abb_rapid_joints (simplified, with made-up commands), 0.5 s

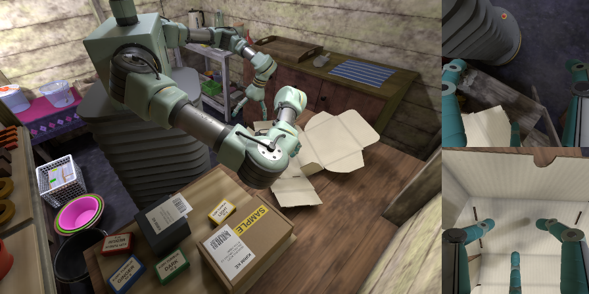R joints 65 42 -78 106 106 -109 39, 470 -208 858, 0 0 -100, 54 84 1, 79, tips 0 -48 146, 41 24 147, -41 23 147. L joints 75 28 -94 94 125 -106 7, 424 120 846, -31 1 -95, 5 100 0, 142, tips 0 93 140, 80 -46 140, -80 -46 140. Torso joints 397. Base. Camera 203 -729 1435, 6 73 -68, 99 -15 -6
T_ROB_R: MoveAbsJ [65.0,42.0,-77.6,105.6,106.0,-109.4,39.5], v10, fine, tool0;
T_ROB_R: g_MoveTo 79.0;
T_ROB_R: Set_thumb [0.0,-48.1,146.4];
T_ROB_R: Set_index [41.2,23.9,146.6];
T_ROB_R: Set_middle [-40.6,23.4,146.6];
T_ROB_L: MoveAbsJ [74.5,27.8,-94.1,94.3,124.9,-105.8,7.1], v10, fine, tool0;
T_ROB_L: g_MoveTo 142.1;
T_ROB_L: Set_thumb [0.0,92.8,140.0];
T_ROB_L: Set_index [79.7,-46.0,140.3];
T_ROB_L: Set_middle [-79.9,-46.4,140.5];
Set_torso [396.9];
Set_base [0.0,0.0,0.0];

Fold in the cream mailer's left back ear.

T_ROB_R: MoveAbsJ [62.8,43.6,-77.1,105.6,103.7,-107.7,38.6], v30, fine, tool0;
T_ROB_R: g_MoveTo 83.3;
T_ROB_R: Set_thumb [0.0,-49.1,146.4];
T_ROB_R: Set_index [42.2,24.9,146.6];
T_ROB_R: Set_middle [-42.6,24.4,146.6];
T_ROB_L: MoveAbsJ [76.6,26.5,-93.8,90.0,128.2,-108.7,3.4], v40, fine, tool0;
T_ROB_L: Set_thumb [0.0,92.7,140.1];
T_ROB_L: Set_index [80.4,-45.7,140.4];
T_ROB_L: Set_middle [-79.8,-46.3,140.1];
Set_base [0.0,-0.1,0.0];
